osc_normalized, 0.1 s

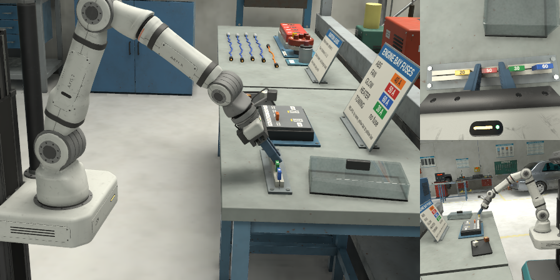R 657 -45 42, 61 8 -79, 13 -99 0, 31. Base. Camera 668 -1501 607, -12 93 -34, 99 14 3

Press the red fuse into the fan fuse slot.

[0.000, 0.000, 0.000, 0.000, 0.000, 0.000, 0.99, 0.000, 0.000, 0.000]
